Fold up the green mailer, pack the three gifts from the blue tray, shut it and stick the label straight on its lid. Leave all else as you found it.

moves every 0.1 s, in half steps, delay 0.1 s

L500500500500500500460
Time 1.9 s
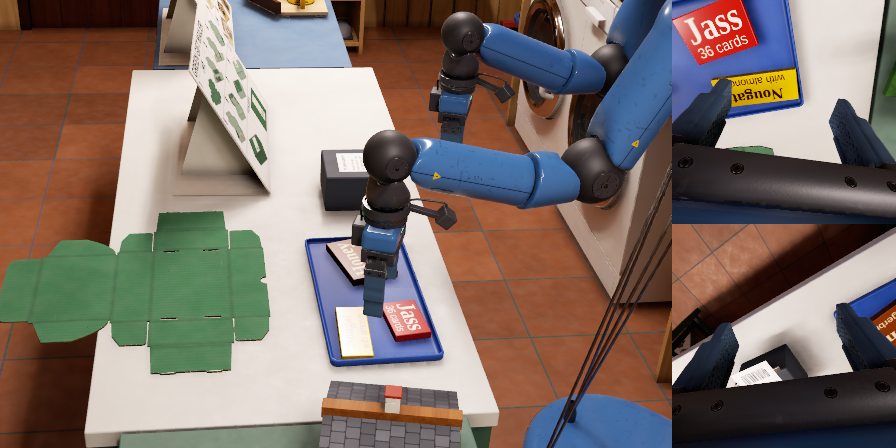C531 R562716679500600500475500403094e636680700 L526724577500600500476500403094e603678595

L503504512500508500460
L508508531500520500460
L517518549501538502460
L527530562499552503460
L534530568498558501466
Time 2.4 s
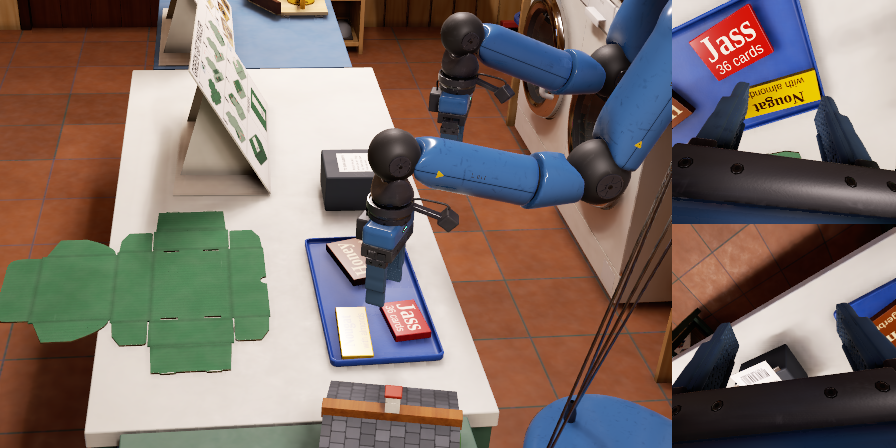C531 R562716679500600500475500403094e636680700 L529727585499600500455500411057e606679598

L535518568500560500500
L535514568500562500500
L534514568500562500500
L533516573502562499500
L533518577502560499500
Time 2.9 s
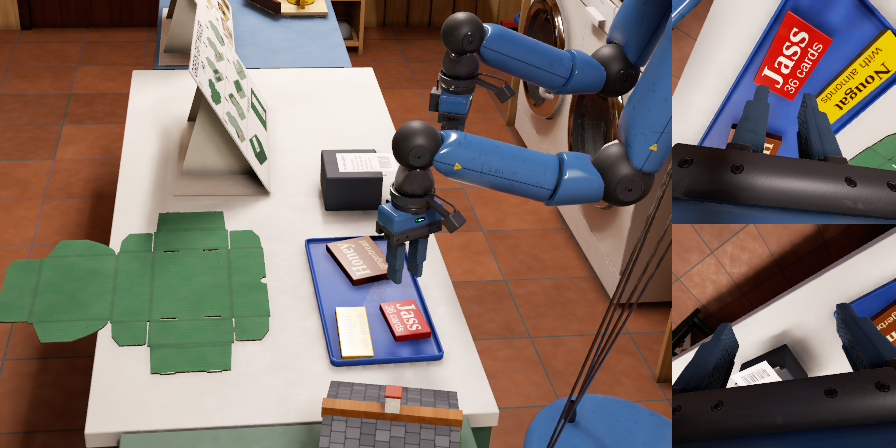C531 R562716679500600500475500403094e636680700 L538732605499600500413499451030e617683604

L535530572499550498500
L535544561499538498500
L526540539502522499500
L510518515502508499500
L501502502
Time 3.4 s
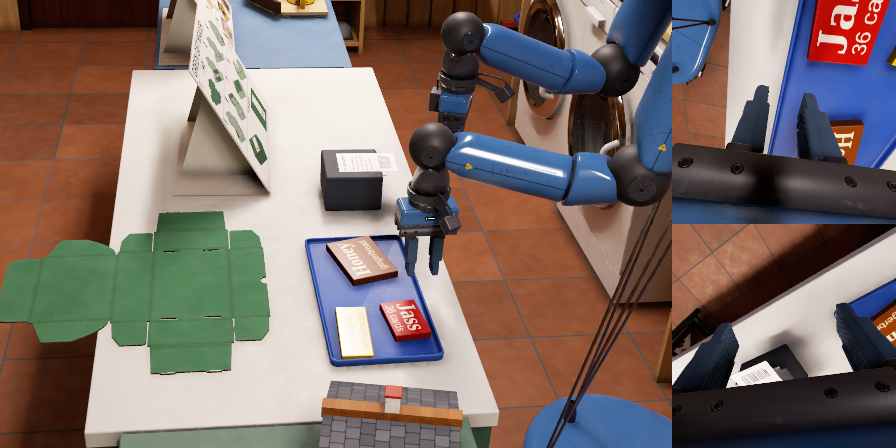C531 R562716679500600500475500403094e636680700 L546741620500600500401500486030e625685607

hold
hold
L500514500
L500536500
L499544498
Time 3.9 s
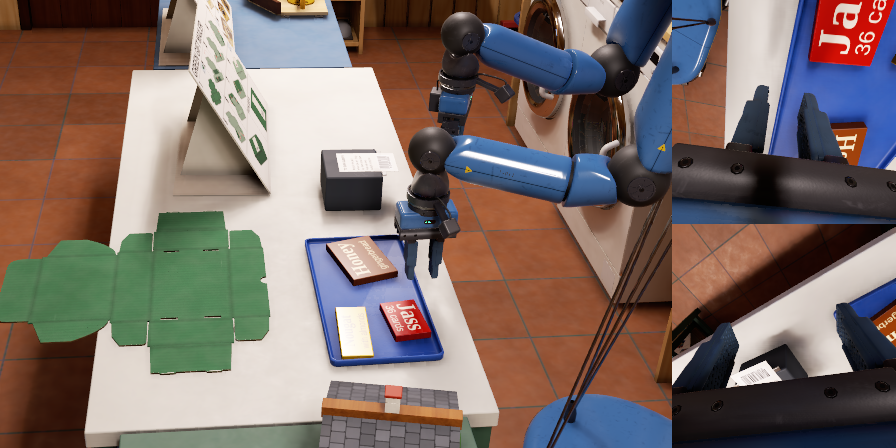C531 R562716679500600500475500403094e636680700 L546744620500600500401500486030e625685607

L499534498
L500526500
L500522500
L500514500
L502506499
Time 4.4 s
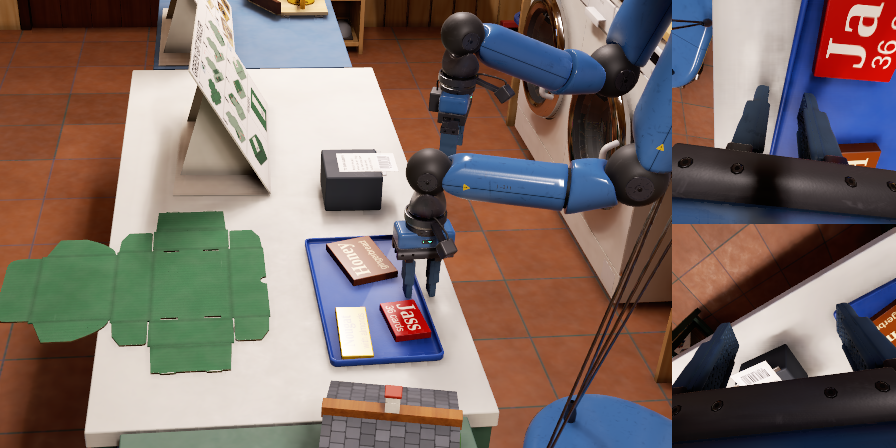C531 R562716679500600500475500403094e636680700 L546752620500600500401500486029e624685607

hold
hold
L502502499500500500470
L502498499
hold
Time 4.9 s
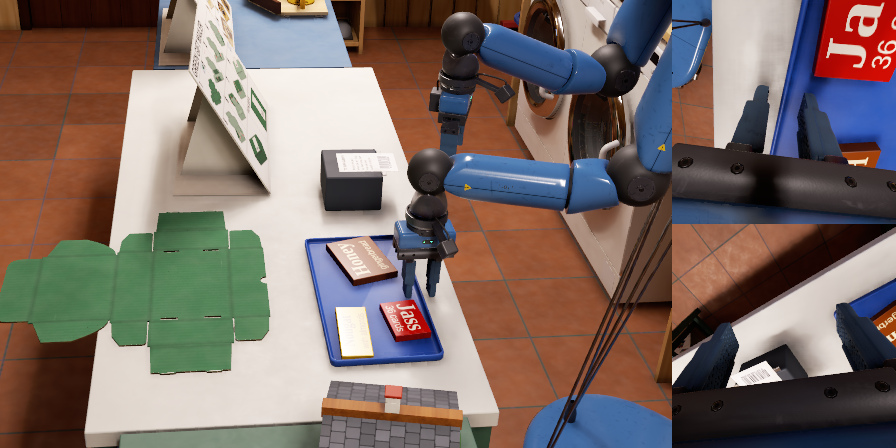C531 R562716679500600500475500403094e636680700 L546752620499600500401499486027e625685607

hold
hold
L503498501
L519498503
L536498505
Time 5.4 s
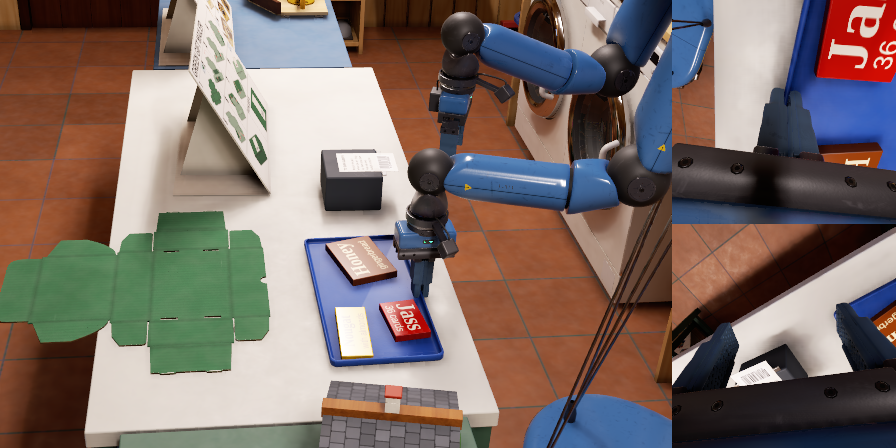C531 R562716679500600500475500403094e636680700 L547752620499600500401499486003e625685607

L552498505
L561498506
L562498505
L559498507
L552498507
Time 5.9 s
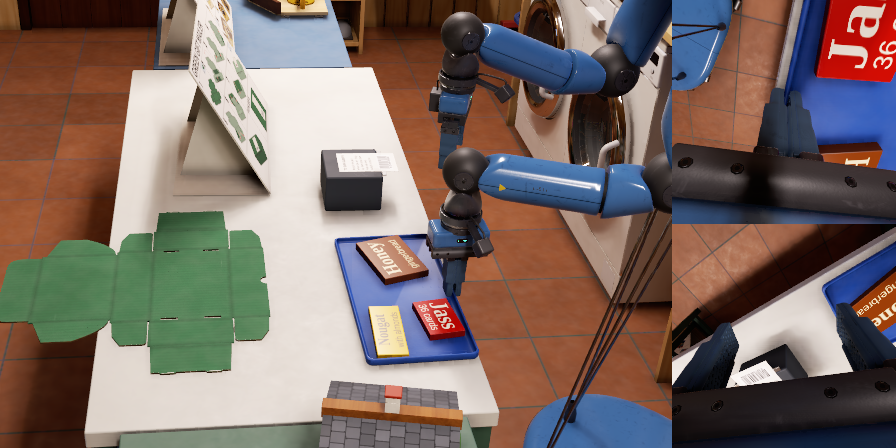C531 R562716679500600500475500403094e636680700 L562752622499600500401499486003e639687605

L543498505
L524498501
hold
hold
hold
hold
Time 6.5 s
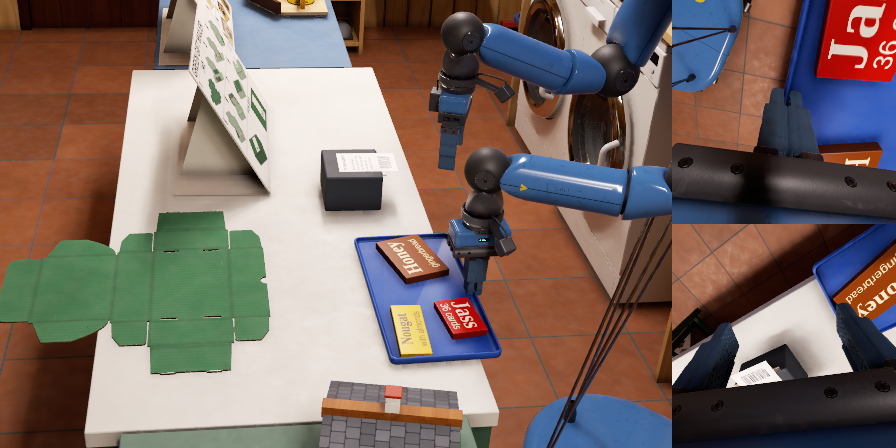C531 R562716679500600500475500403094e636680700 L569752623500600500401500486003e647687603

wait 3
R500498500500500500460 L498496501500500500526
R500498500500500500460
R500500500500500500460 L500498500
hold
hold
R502498499500500500460
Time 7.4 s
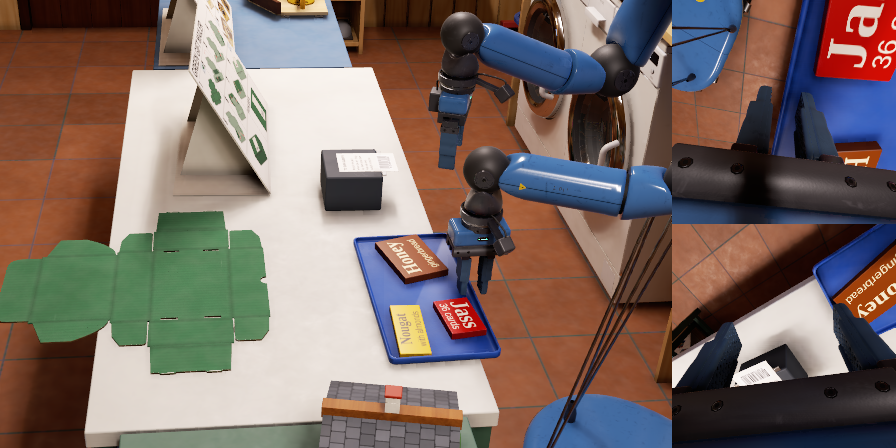C531 R562716679500600500475500403081e636680700 L569751623500600500401500486029e646687603

R502498499500500500463
R500500500
hold
hold
R505486517501500508500 L498482501
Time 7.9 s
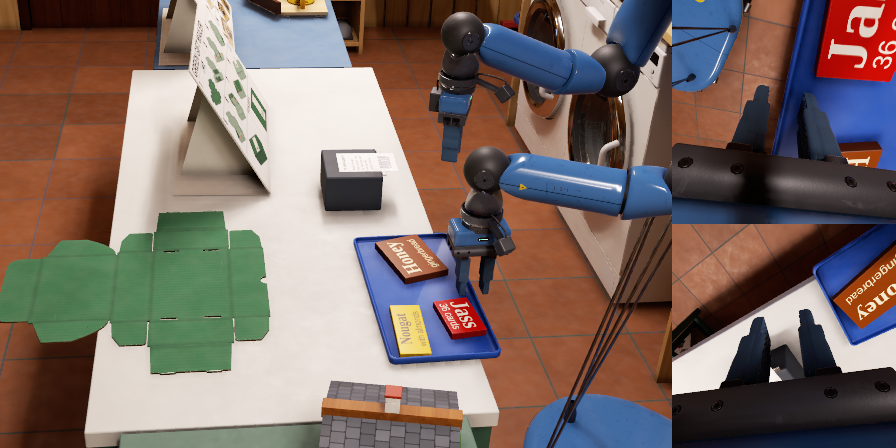C531 R562716679500600500475500403030e636680700 L569752623500600500401500486029e646687603

R512464547504500522500 L493452503
R518450568509500533500 L471438514504492500500
R521444574511500539500 L439444531507482502500
R519442574512500542500 L416452538510474503500
R516444573511500545500 L408456541512470502500
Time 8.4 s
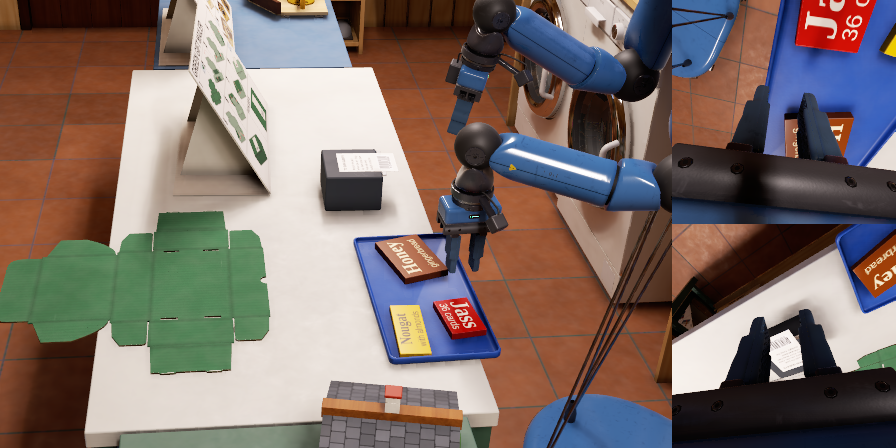C531 R566706692478597505476500403030e648685705 L562740626499600503402499479029e640687605

R516444573510500541500 L406456539512468504500
R518442572510500537500 L408454539513466506500
R516454556508502527500 L410454538514464507500
R510478526 L410454540514462509500
L408454539514460509500
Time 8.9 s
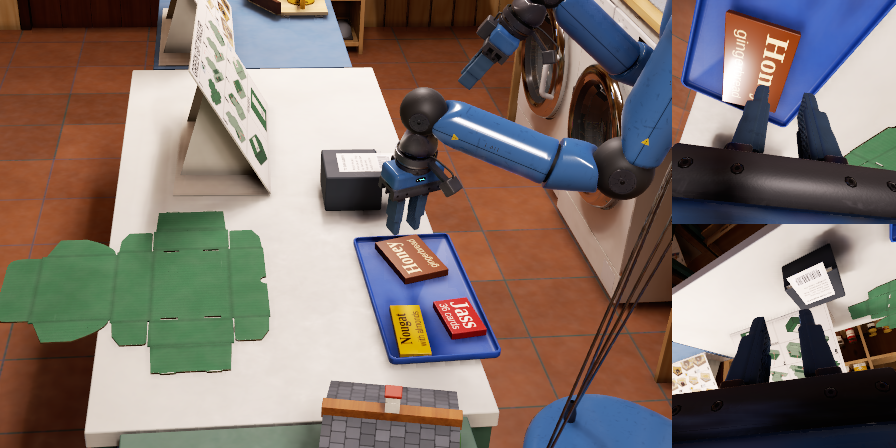C531 R571691712445582514475500403030e669687709 L533726638490598515416500446029e614682611

R497500499 L405454538513460510500
L405454538511462513500
L405454538511462513500
L407454537510462513500
L409452536508462514500
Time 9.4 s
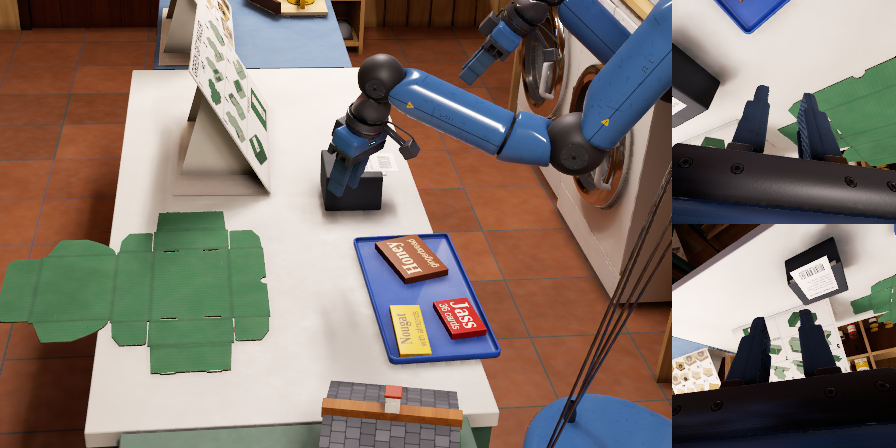C531 R570691712445582514475500403030e669687709 L509715648476595519439500421029e599676616

L409452536508464514500
L408454534506468515500
L407454532503472514500
L407454532503474512500
L430462525503480507500
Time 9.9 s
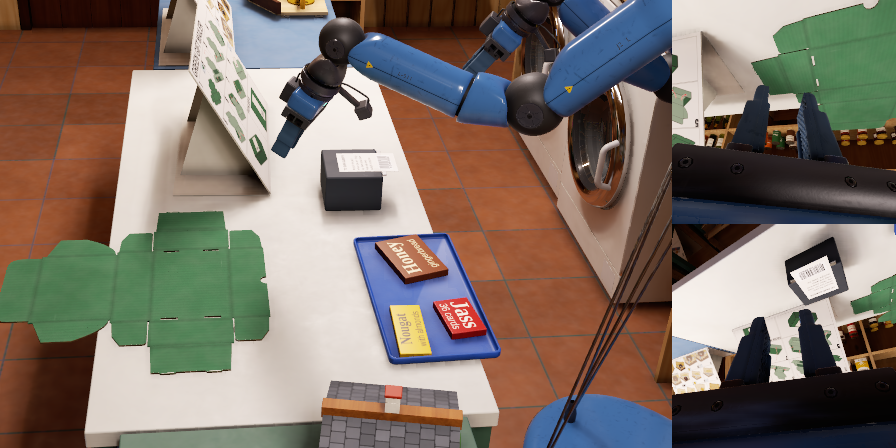C531 R571690712445582514475500403030e669687709 L483702658459590514468500405029e583662624

L468482513
L494496502
hold
hold
hold
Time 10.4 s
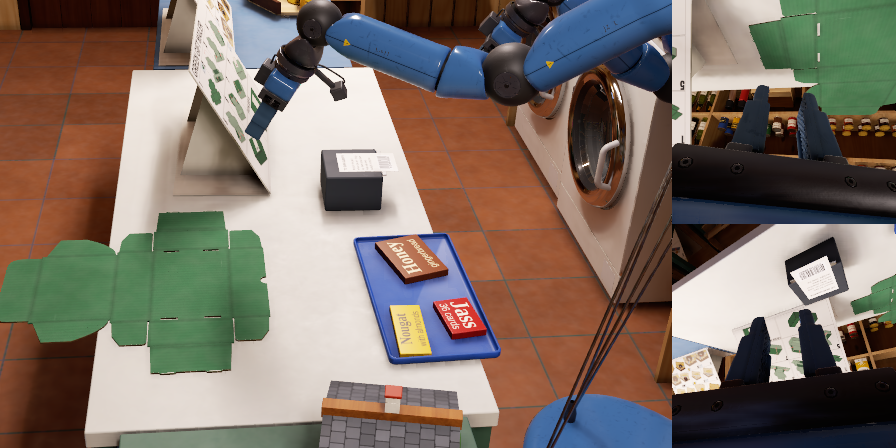C531 R571690712445582514475500403030e669687709 L474697661455588511477501403029e576654628

hold
L500502500
L502502499
hold
hold
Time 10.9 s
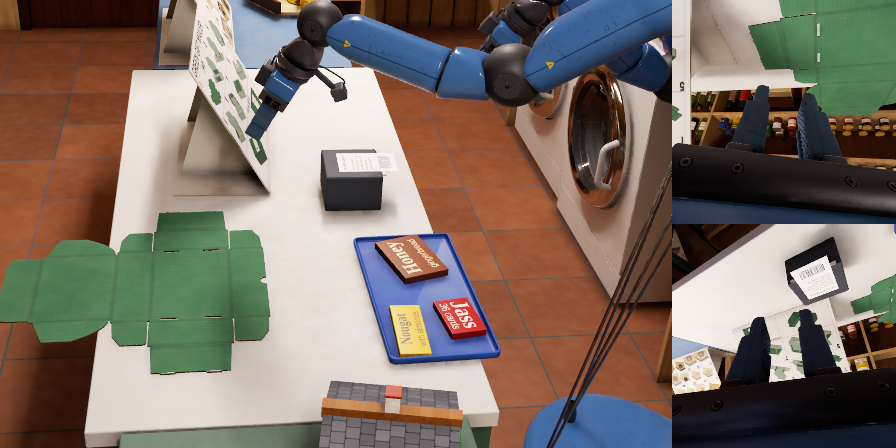C531 R570691712445582514475500403030e669687709 L474698661455588511476500403029e576654628

L500500500
hold
B503501503
B507504508
B512507513
L496504495500500500500 B517509517
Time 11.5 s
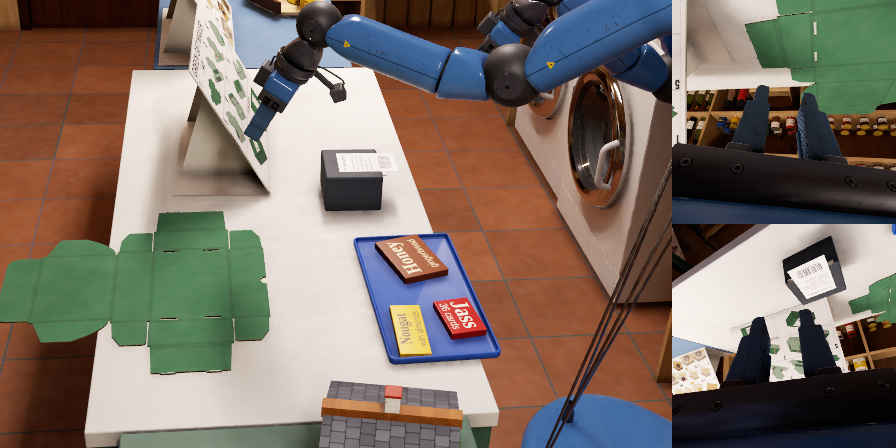C531 R569690710444582513476500403030e667687709 L473697659454588511477500403029e575654626

L494504496 B521512522
B524514526
B527516529
B530517532
B531519534
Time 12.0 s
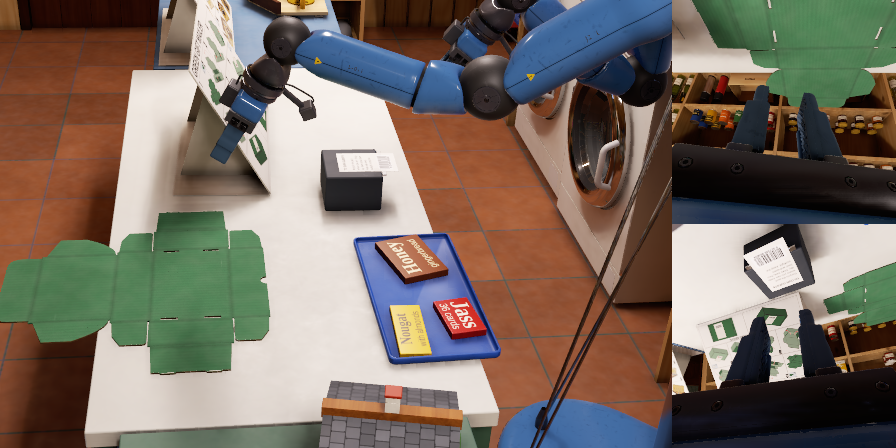C531 R550690696444582508485500401030e649687704 L459698637453588507486500401029e564654614

B532519535
B533519535
B532518535
B530518533
B528517530
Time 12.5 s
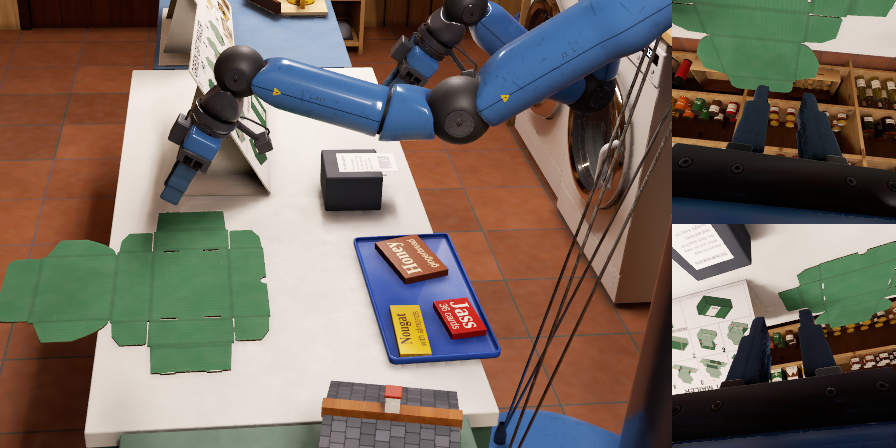C531 R525691673443582501498500400030e622687693 L443698601453588500500500400029e550654593

B526515528
L504496500 B522512524
B518510520
B514508515
B510505510
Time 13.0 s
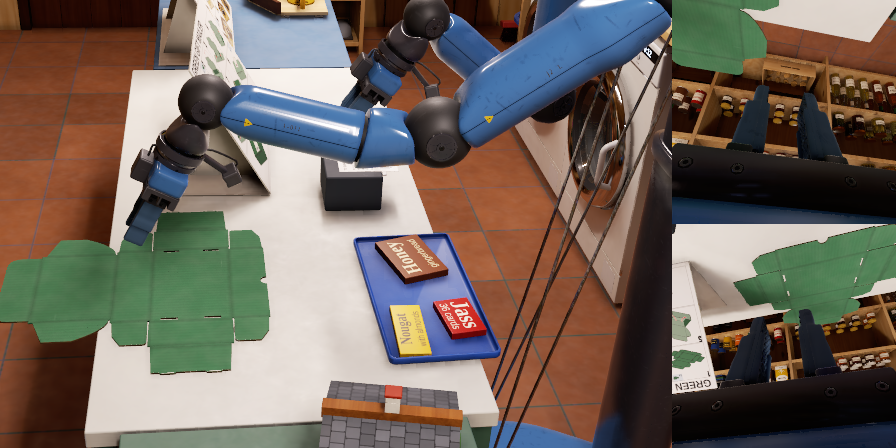C531 R509691653443582495509500400030e603687683 L435698573453588496510500400029e542654576

B505502505
hold
hold
hold
hold
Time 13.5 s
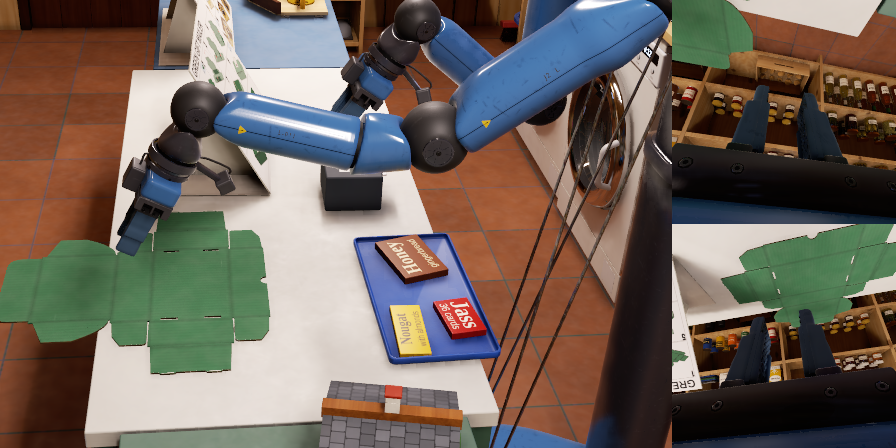C531 R506690649443582494511500401030e600687681 L434698568453588495512500401029e541654572

hold
hold
R500504500 L500504500
R501512502e500512500 L501512502e500512500
R503522501e497526499 L503522501e500526500
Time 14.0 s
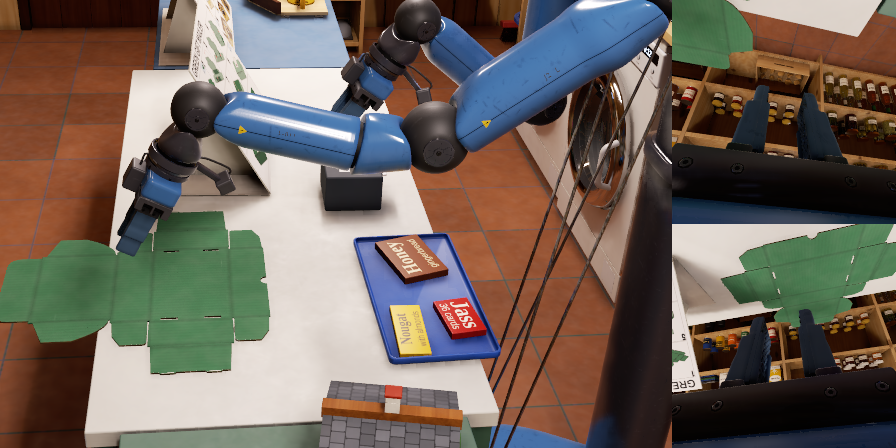C531 R506691649443582494511500401030e600687681 L434698568453588495512500401029e541654572

R502534499e497536499 L500532500e500536500
R499542498e503540501 L499542498e500540500
R498552501e508540503 L499552498e502542499
R500548500e505540502 L500548500e500540500
R502540499e500540500 L501538502e500540500
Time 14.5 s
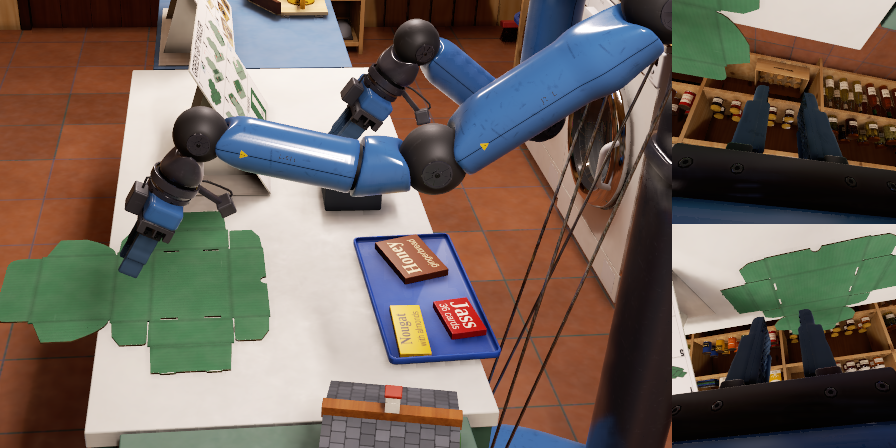C531 R506702649443582494511500401030e601696682 L434709568453588495512500401029e541664572

R503536501e500540500 L501536502e500540500
R501538502e500540500 L500538500e500540500
R500540500e500540500 L500540500e500540500
R499538498e497540499 L500538500e500540500
R500538500e500540500 L500538500e500540500
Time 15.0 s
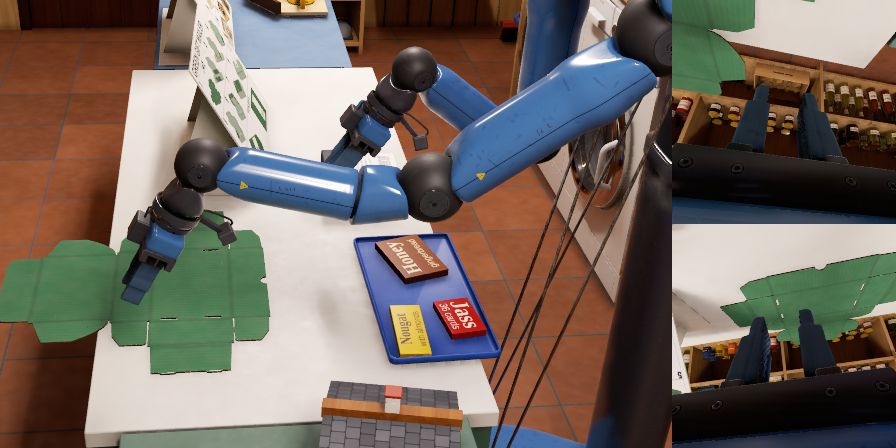C531 R507714649443582494511500401030e601710682 L434721568453588495512500401029e541678573

R500540500e500540500 L500538500e500540500
R500540500e500540500 L502538499e500540500
R500536500e500540500 L502538499e500540500
R500538500e500540500 L500538500e500540500
R502540499e500540500 L500538500e500540500
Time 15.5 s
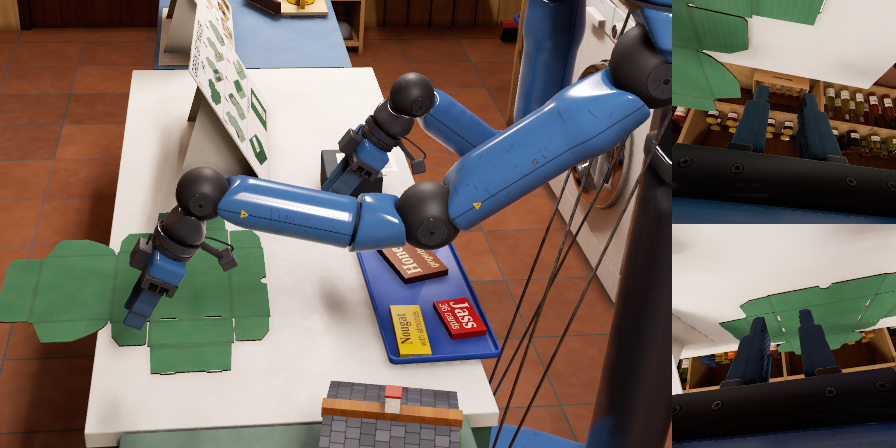C531 R506724649443582494511500401030e601719682 L434731568453588495512500401029e541687573

R502538499e500540500 L500538500e500540500
R500538500e500540500 L500538500e500540500
R500534500e497540499 L500534500e500540500
R501524502e492538497 L500524500e498536501
R500514500e495524498 L500514500e500522500
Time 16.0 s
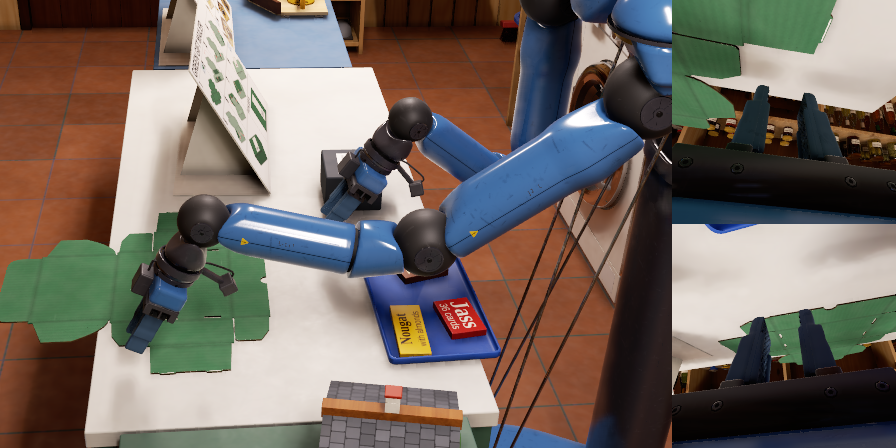C531 R506735649443582494511500401030e600730682 L434742568453588495512500401029e541698573

R500504500
hold
hold
hold
hold
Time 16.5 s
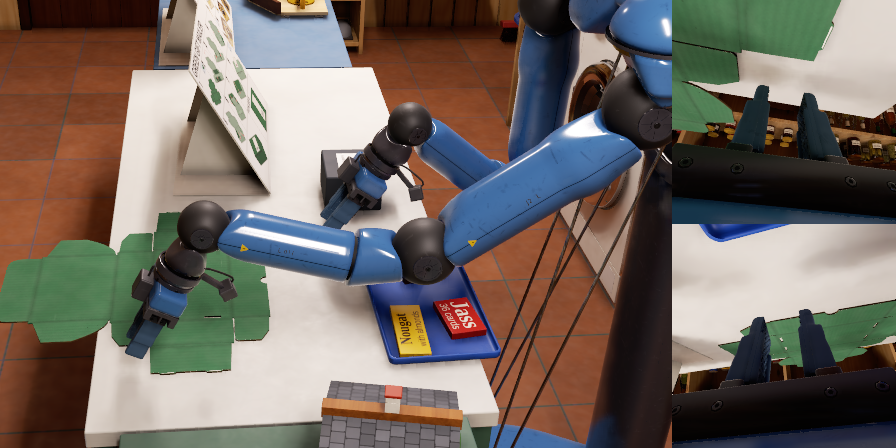C531 R506736649443582494511500401030e600733681 L434744568453588495512500401029e541700572

R455504511500508500500 L499502509
R412508522500516500500 L498502516500502500500
R397508528499520498500 L496502512
R397508528501522497500
R397508528501524497500
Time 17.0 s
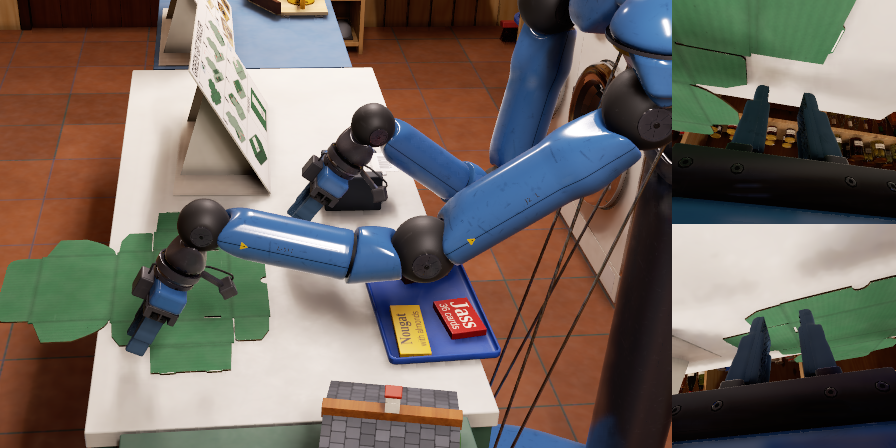C531 R488738654444583501498500400030e588732677 L433744570453588495511500401029e541700573

R399506527500526500500
R400506529500528500500
R399508527499528498500
R399508527499528498500
R399506527500528500500
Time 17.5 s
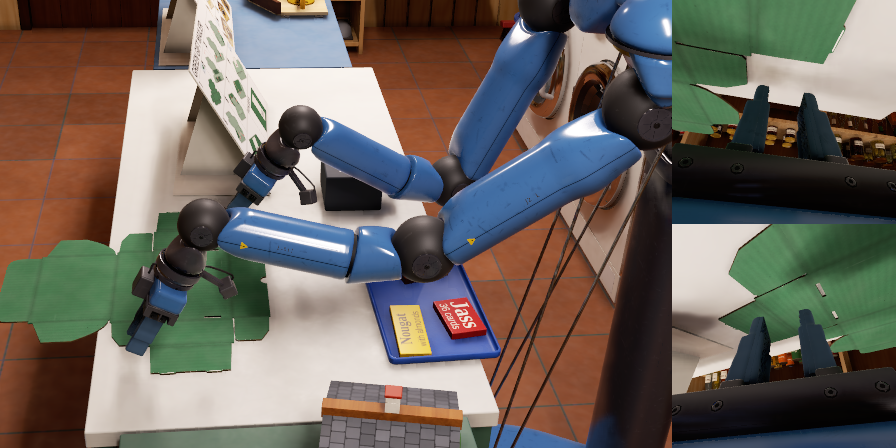C531 R460741661448584514473500404030e563725671 L433744570453588495511500401029e541700573

R400506529500526500500
R400506529500524500500
R401506526500524500500
R404506525499522498500
R416506520498516501500
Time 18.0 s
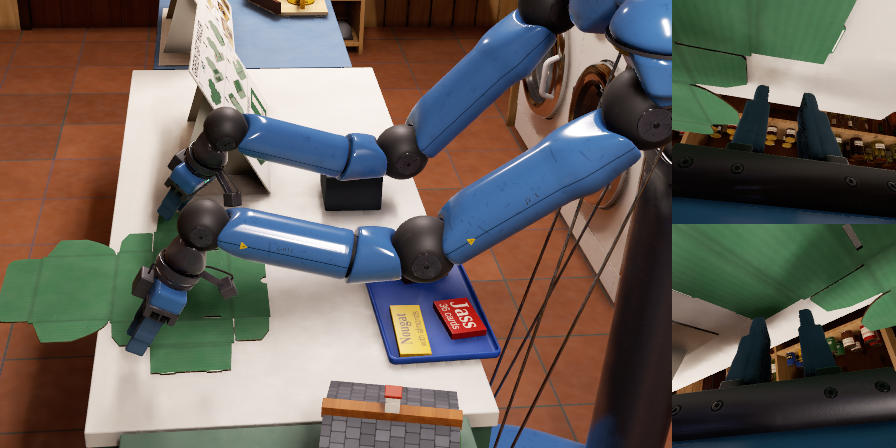C531 R432743669454585527451501413030e539709669 L433744570453588495511500401029e541700573

R429504517498512501500
R459502510
R486498503501502502500
hold
hold
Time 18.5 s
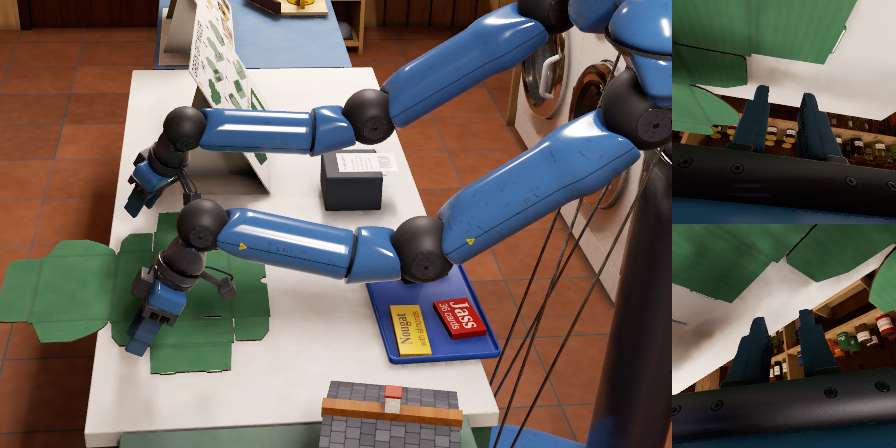C531 R419744672456585530444500417030e524692668 L433744570453588495511500401029e541700573

hold
hold
R502518499 L502518499
R505536496 L504536499
R505538496499500498500 L502538499
R502526499 L500528500
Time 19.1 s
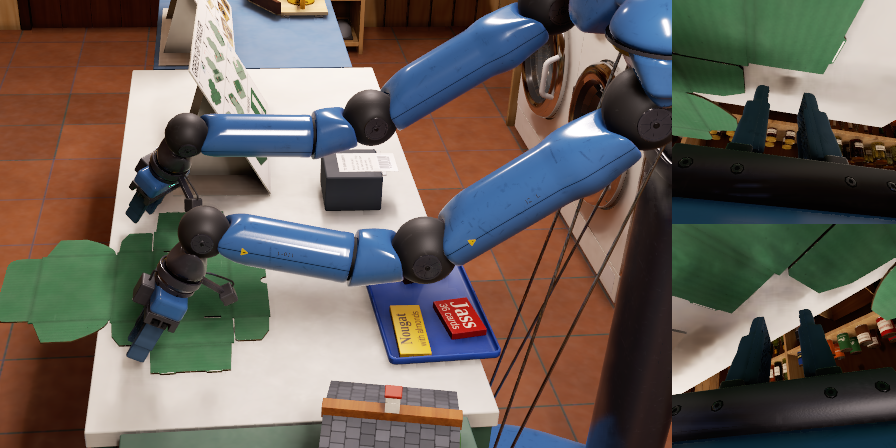C531 R419748672456585530444500417030e524693668 L434748570453588495511500401029e541701573

R500512500 L503514501
L503504501
R500502500
hold
R502502499 L502504499
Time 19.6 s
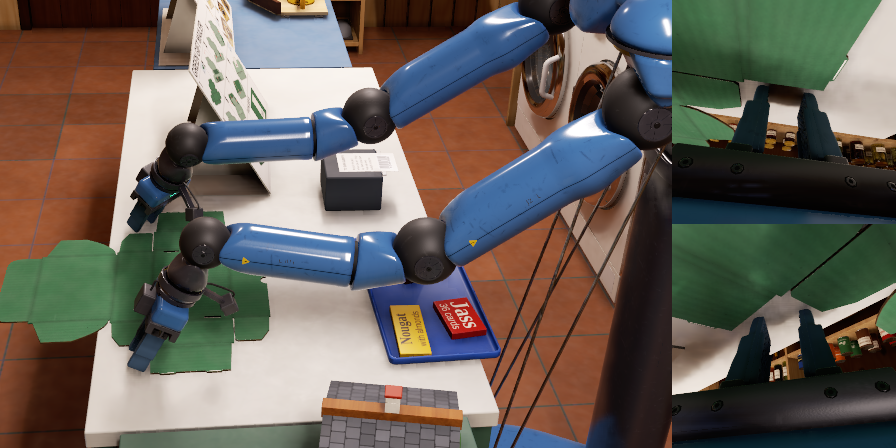C531 R420751672456585530445500417030e524692668 L434752570453588495511500401030e541701573

R509500496 L509502496
R518500491 L520500492
R531500486 L532500487
R542500481 L538500483499500498500
R548500479500502500500 L545500478
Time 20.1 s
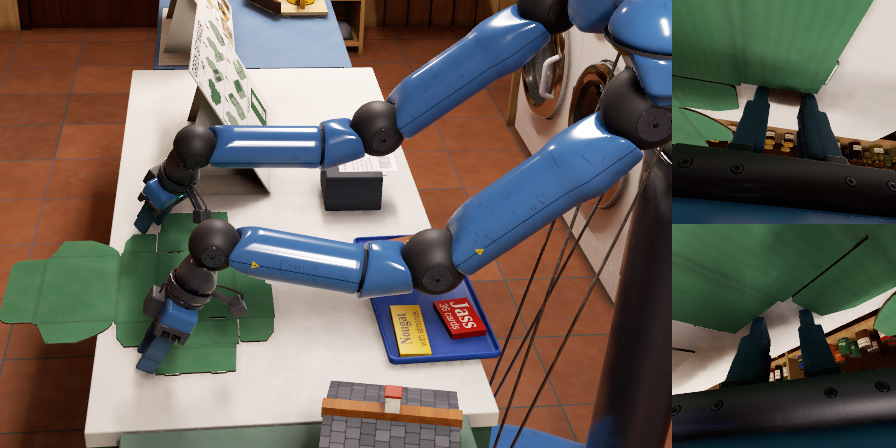C531 R424751670456585529445500417030e528697667 L438751568453588495511500401029e545705573

R553500477 L549500476
R556500473 L551500478500502500500
R558500473 L555500476
R558500473 L554500474
R555500476500502500500 L552500475
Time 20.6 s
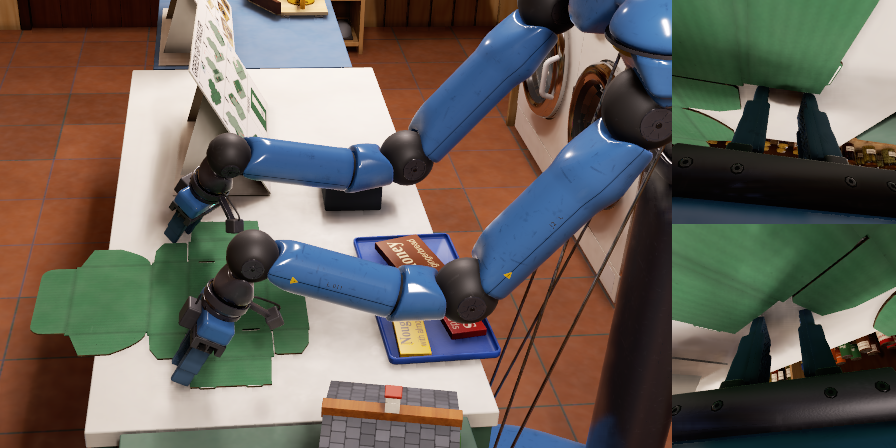C531 R440751662456585530444500417030e541711666 L453751562453588495510500400029e557716570

R553500477 L549500476
R546500480 L542500481499502498500
R535500484 L533500487
R526500490 L524500490
R515502494 L513500495
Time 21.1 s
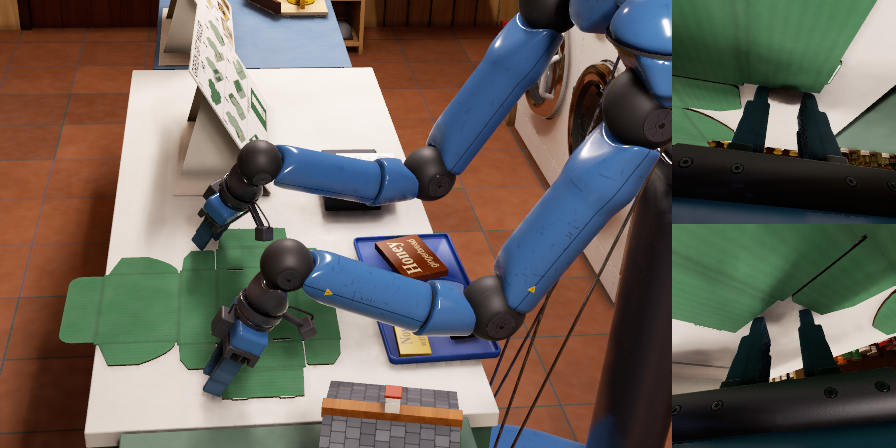C531 R452751657456585530443500418030e551718665 L464751556453588495509500400029e567722568

hold
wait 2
R500498500 L500498500
R500486500e497484499 L500486500e500486500
R497470499e498468501 L500470500e500470500
R500458500e497458499 L500456500e500460500
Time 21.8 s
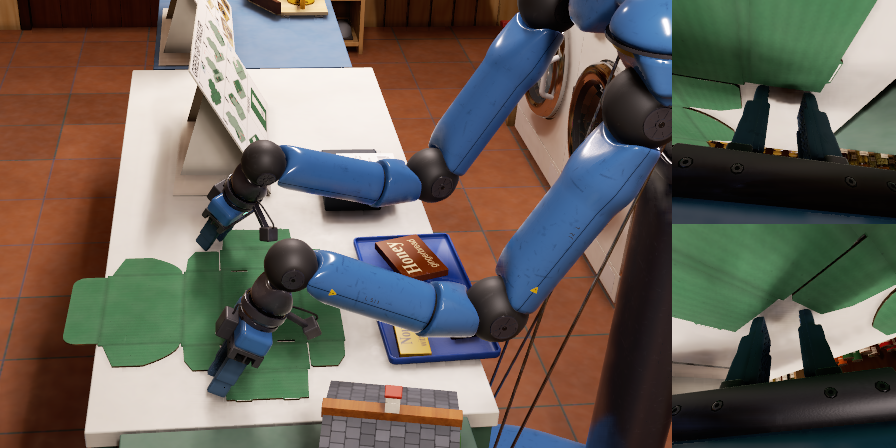C531 R453750656457585530443500418030e552718664 L465750556454588495509500400029e569721568

R503448501e497458499 L500448500e497458499
R501450502e497458499 L500450500e497458499
R498458501e498458501 L500458500e500460500
R500460500e500458500 L500460500e500460500
R500458500e500460500 L500458500e500460500
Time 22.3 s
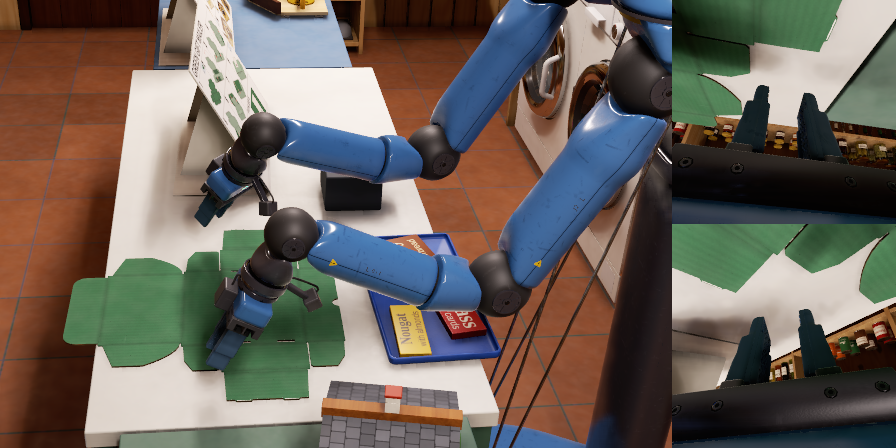C531 R453737657456585530443500418030e552706664 L465737556453588495509500400029e568710568

R500462500e500460500 L500460500e500462500
R500462500e500460500 L500462500e502462499
R502460499e500460500 L500462500e502460499
R502466499e500460500 L502466499e502460499
R500480500e503468501 L502478499e504468500
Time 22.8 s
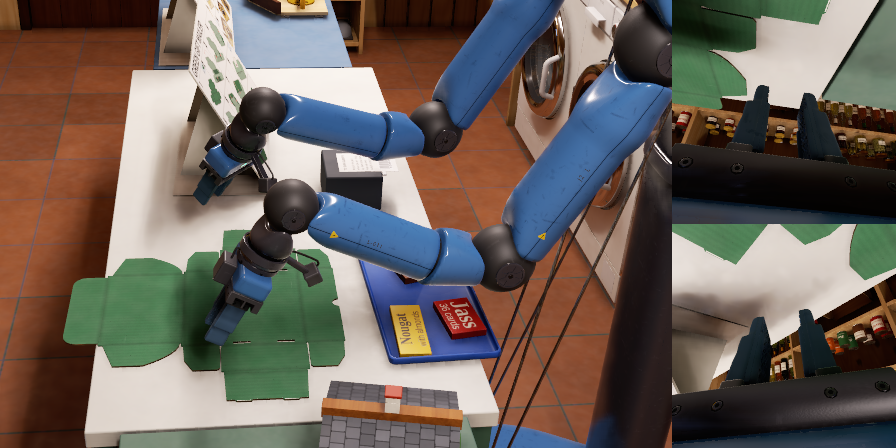C531 R453726656456585530443500418030e552695664 L465726556453588495509500400029e568699568

hold
hold
hold
hold
hold
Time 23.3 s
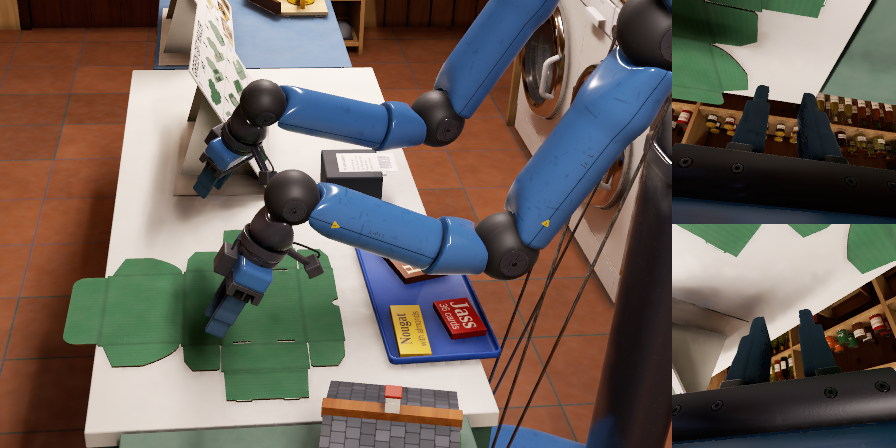C531 R453724656456585530443500418030e552691665 L465724556454588495509500400029e569695568

R512486476499490498470 L524484523503500497470
R521482449496478495500 L548474545508502493500
R530504430494462491500 L565494560511502489500
R534532418496450489500 L575520569516502485500
R534546413497444488500 L579530574518504480500
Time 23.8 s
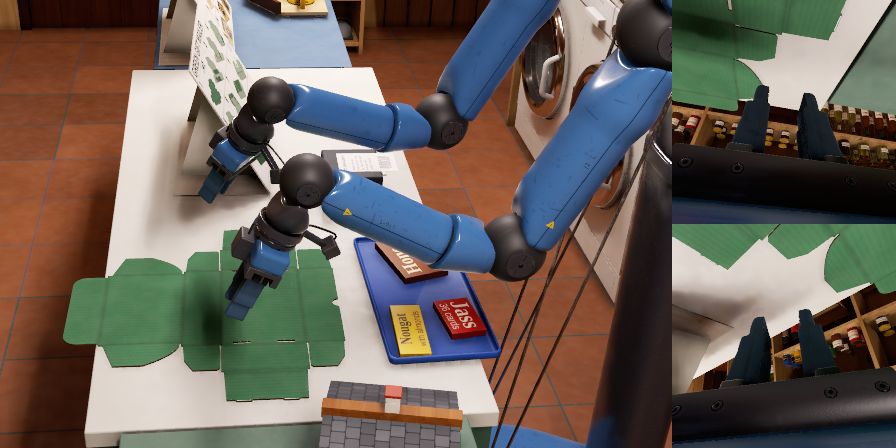C531 R457723647455587520458500409023e555692663 L474721564458591500509504400029e573697570

R535546415497440486500 L581532573519506477500
R535546415497440486500 L581534575519506477500
R537546414499440486500 L581532575519504477500
R540546415501446487500 L581530575521504477500
R536542421503456490500 L581532575520504479500
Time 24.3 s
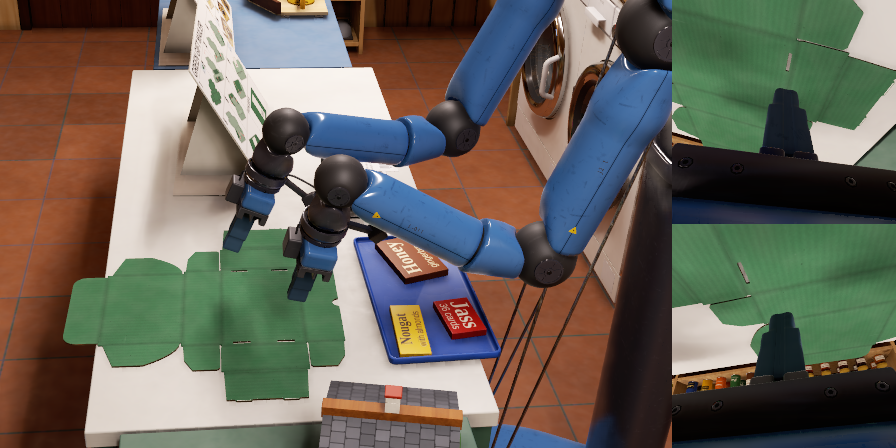C531 R467736622463593495514500401000e559693661 L496730585477596517507519402000e585701574

R524526452500474494500 L581532575518504480500
R509506484499490498500 L580532572516504481500
L568544563513504484500
R499498503 L555554551509502490500
L531536529
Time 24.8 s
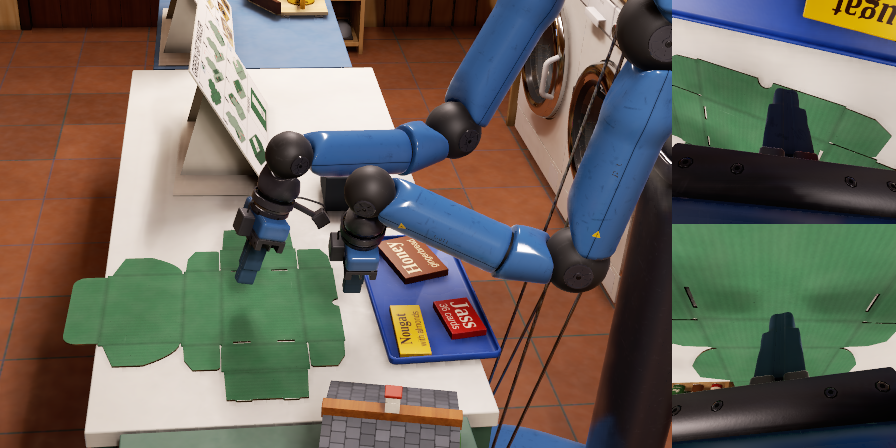C531 R472742611469595489535500406000e559693658 L518740604495594532508533406000e598704575

hold
hold
L500500500
R500504500 L500502500
R501526502 L496510500501500502500
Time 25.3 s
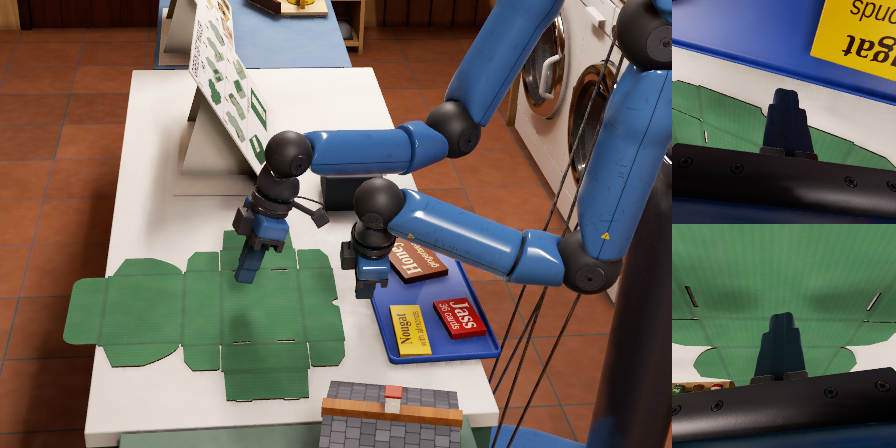C531 R472742611469595489535500406000e559693658 L522745608496594534509534407000e602704575

R503548501 L489520500500498504500
R502544499 L487526499498498507500
R499528498 L488526496498498507500
R500522500 L493514498
R500518500
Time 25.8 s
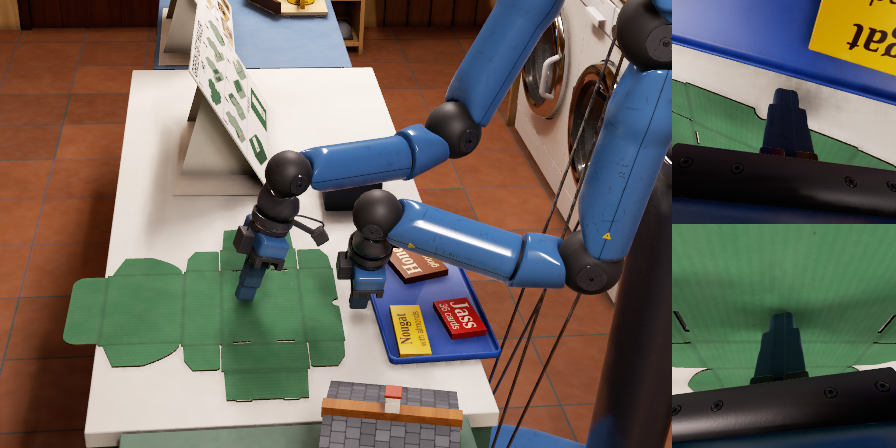C531 R472751611470595489535500406000e559693658 L519750608492594534509534406000e602705575

R501518502 L498500501
hold
hold
hold
hold
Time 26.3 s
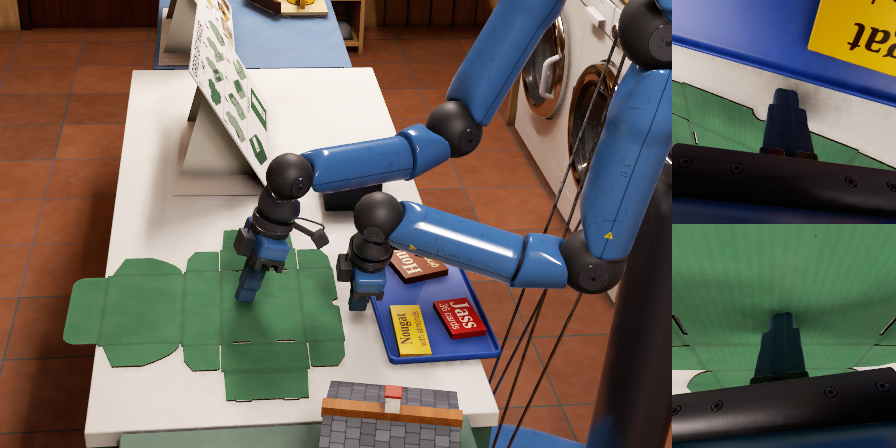C531 R472751611469594488535500406000e559693658 L519751608491594533509534406000e602704575

hold
hold
L496500500
hold
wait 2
R501522502 L493506498
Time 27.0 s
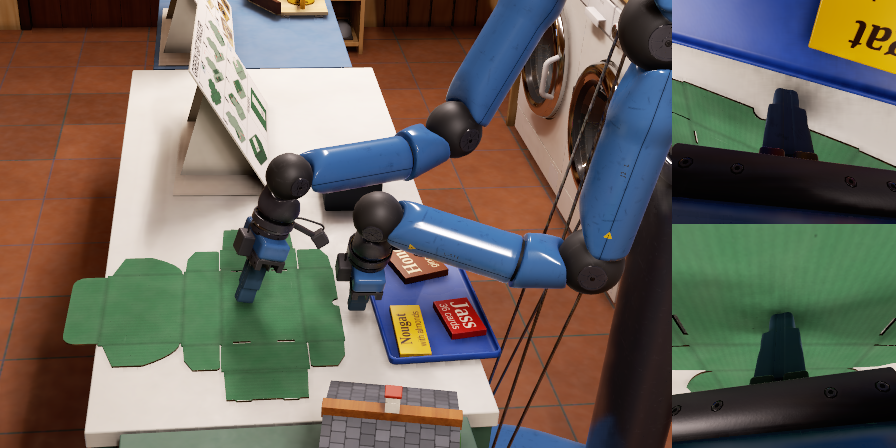C531 R472751611469594488535500406000e559693658 L519751608491594533509534406000e602705575

R501524502 L488510496
R501526502 L486510497
L484508498
L481506497
L478504498
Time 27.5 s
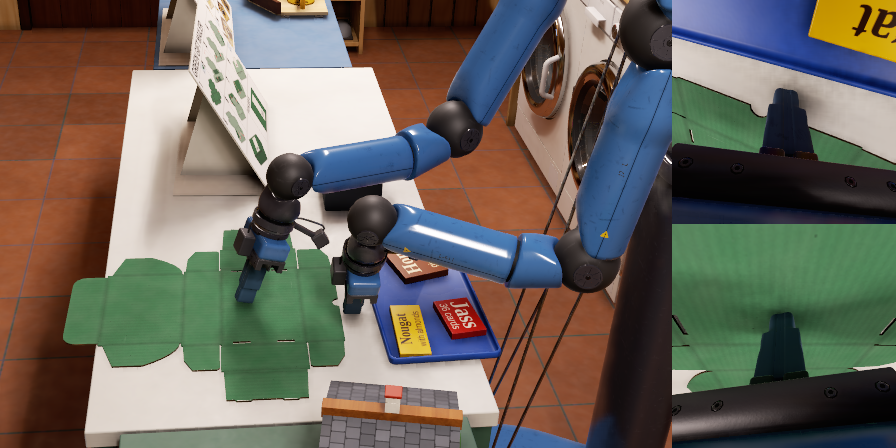C531 R472751611468594488535500406000e559692658 L517752607491594534509534406000e600704575

L480504499
L487502499
L487496499
L485486500
L482474498
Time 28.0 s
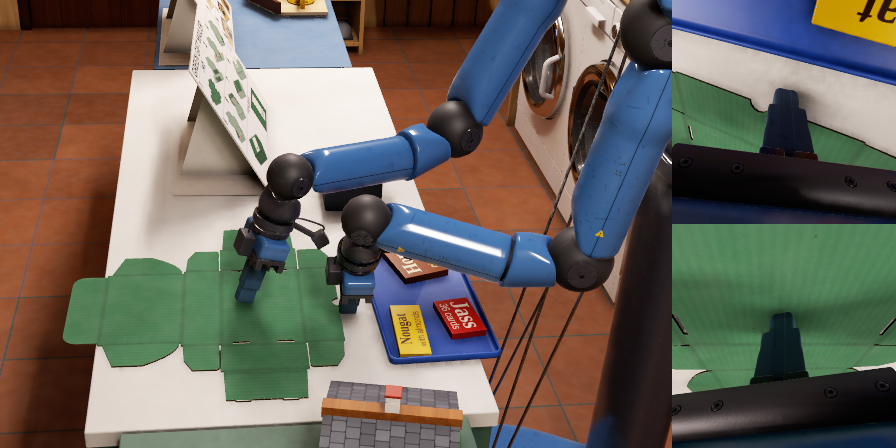C531 R472751611468594488535500406000e559693658 L515752607492594533509534406000e598704575

R503526501 L478464498
L471460498
L465462499
L471476498
hold
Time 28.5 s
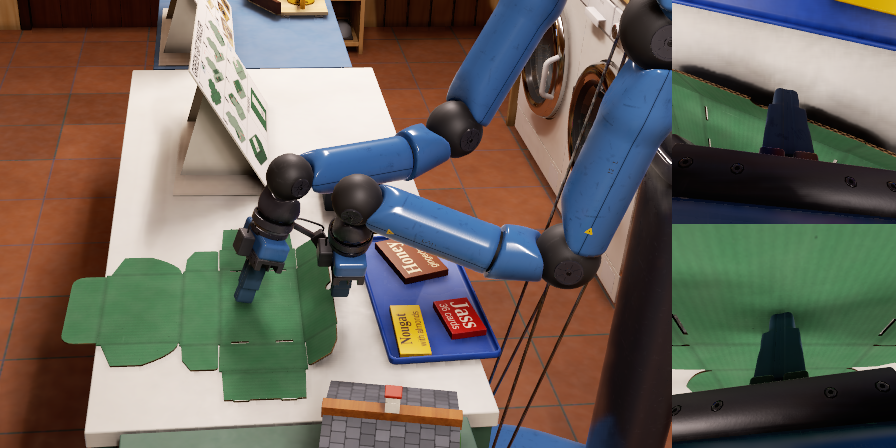C531 R471751611468594489535500406000e559692658 L511742607492594533509534406000e593703576

L489500500
hold
hold
L518508486
L542518470
